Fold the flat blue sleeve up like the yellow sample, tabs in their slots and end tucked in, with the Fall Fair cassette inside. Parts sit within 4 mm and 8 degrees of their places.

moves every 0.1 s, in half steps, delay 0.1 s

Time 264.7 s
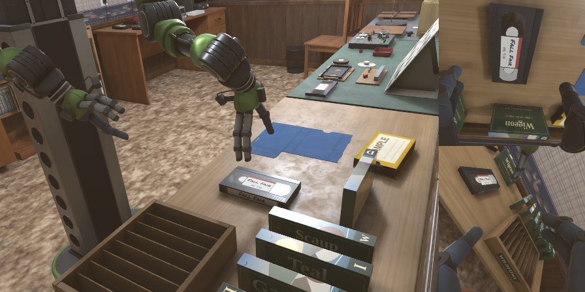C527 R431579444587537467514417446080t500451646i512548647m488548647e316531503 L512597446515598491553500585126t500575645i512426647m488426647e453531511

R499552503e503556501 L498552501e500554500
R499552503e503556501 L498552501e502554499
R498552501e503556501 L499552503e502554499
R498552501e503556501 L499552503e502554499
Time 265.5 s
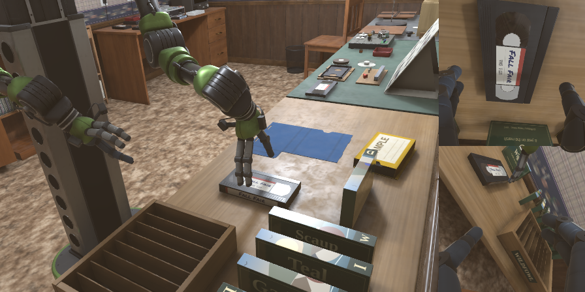C527 R431595444587537467514417446080t500451646i512548647m488548647e316549503 L512614446515598491553500585126t500575645i512426647m488426647e453549511

hold
L498500501
hold
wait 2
L499518503t500495500i500505500m500505500
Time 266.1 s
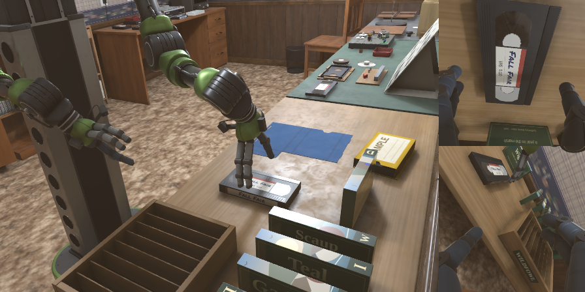C527 R431596444587537467514417446080t500451646i512548647m488548647e315551503 L512614446515598491553500585126t500575645i512426647m488426647e453552511

L501536502t500488500i500512500m500512500
L501554502t500488500i500512500m500512500
L501558502t500489500i500511500m500511500
L499552503t500489500i500511500m500511500
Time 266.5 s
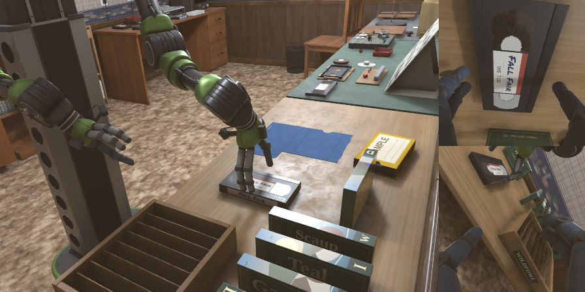C527 R431596444587537467514417446080t500451646i512548647m488548647e315551503 L513620446515598491553500585109t500564646i512438647m488438647e453551511

L498540501t500489500i500511500m500511500
L498524501t500496501i500503501m500503501
Lt500488502i500508502m500508502
Lt500478502i500515502m500515502
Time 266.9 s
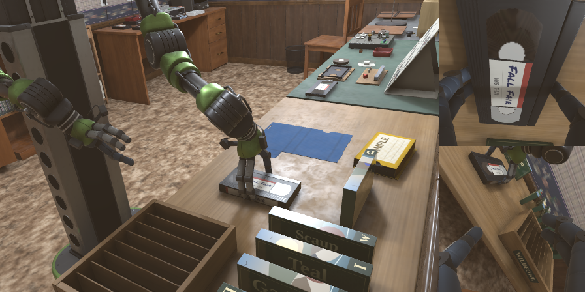C527 R431596444587537467514417446080t500451646i512548647m488548647e315551503 L513626446515598491553500585100t500559645i512443647m488443647e454550509

Lt500477501i500517501m500517501
Lt500476500i500519501m500519501
L499502503t500477500
L499496503
L498488504
L497472506500504500500
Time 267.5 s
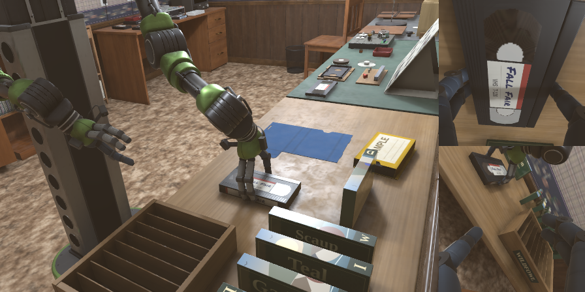C527 R431596444587537467514417446080t500451646i512548647m488548647e315551503 L513627446515598491553500585097t500556646i512443647m488443647e454549509

L493456508500508500500
L481448518500520500500
L469448530500532500500
L451460547500550500500
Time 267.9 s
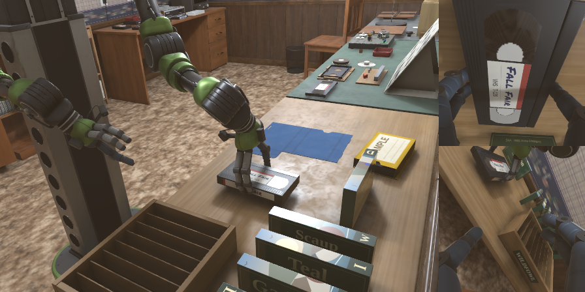C527 R431596444587537467514417446080t500451646i512548647m488548647e315551503 L511620448514599490558500581097t500556646i512443647m488443647e452553513

L440472560500564500500
L429486569500574500500
L427492573500578500500
L425496574500580500500
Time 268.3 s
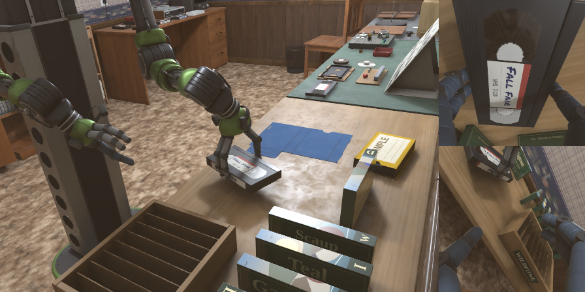C527 R431596444587537467514417446080t500451646i512548647m488548647e315551503 L501616457509599486583500555097t500556646i512443647m488443647e442563529

L425498574499582498500
L423500575499582498500
L423498575500582500500
L423498575500582500500
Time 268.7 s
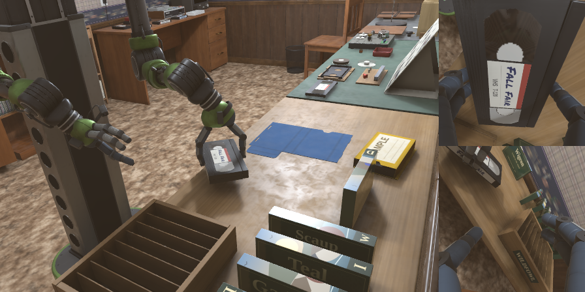C527 R431596444587537467514417446080t500451646i512548647m488548647e315551503 L486616470501599483600500506097t500556646i512443647m488443647e428570555

L424498572498580501500
L430500566498574501500
L439500559500566500500
L453498543500550500500
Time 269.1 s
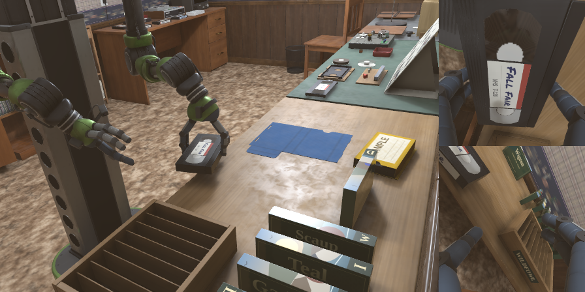C527 R431596444587537467514417446080t500451646i512548647m488548647e315551503 L475616480494598484594500467097t500556646i512443647m488443647e421570568

L467498531500536500500
L481498518500520500500
hold
hold
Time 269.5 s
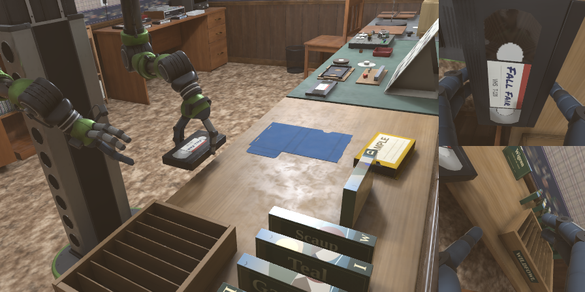C527 R431596444587537467514417446080t500451646i512548647m488548647e315551503 L470616485491599485586500449097t500556646i512443647m488443647e416568576

hold
L500500500498500501500
hold
hold
hold
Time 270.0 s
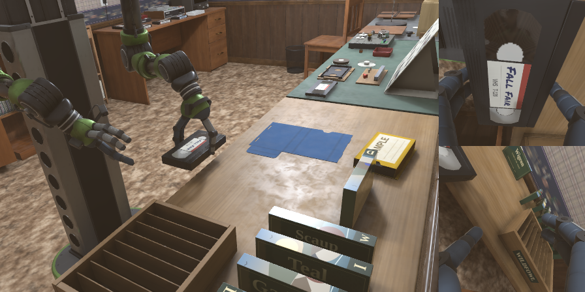C527 R431596444587537467514417446080t500451646i512548647m488548647e315551503 L470616485491598485586500448097t500556646i512443647m488443647e416568576

B501502500
B505510500
B510520500
L505500504500500500500 B515531500
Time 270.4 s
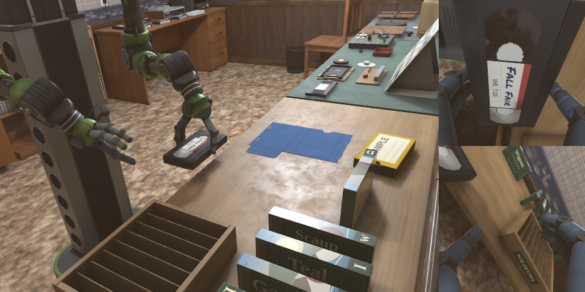C527 R433596445587536467514417446080t500451646i512548647m488548647e317551504 L472616486491598485586500448097t500556646i512443647m488443647e417568577

B520540500
L506500503 B524548500
B526553501
B528557501
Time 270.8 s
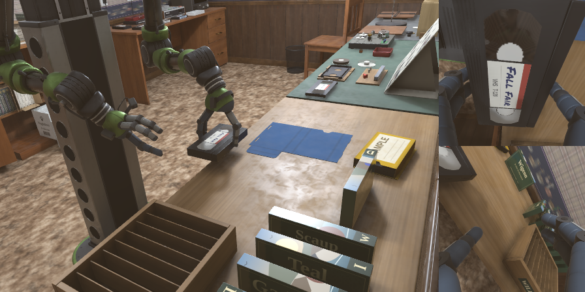C527 R451596456587537467514417446080t500451646i512548647m488548647e333551512 L490616496491598485586500448097t500556646i512443647m488443647e433568586

B529558500
B529558500
B527556500
B525552500
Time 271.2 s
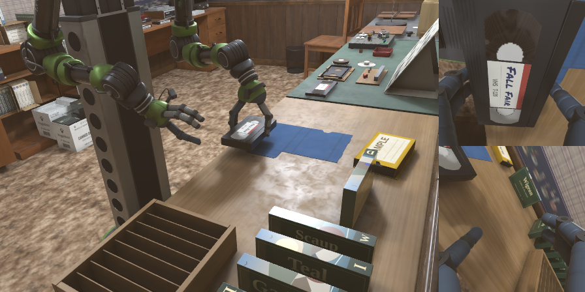C527 R476596469587537467514417446080t500451646i512548647m488548647e357551526 L515616510491598485586500448097t500556646i512443647m488443647e458568599

B523545500
B519537501
B514529501
B509519500
